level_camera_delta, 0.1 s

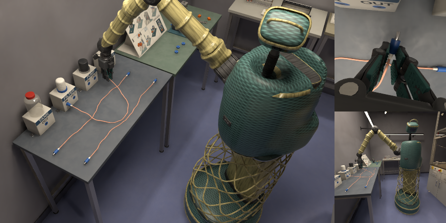R -301 1222 1411, -3 100 3, 64 0 77, 14. Camera 1298, 4 73 68, 100 -5 0

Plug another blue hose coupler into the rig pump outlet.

R489510493500484500486
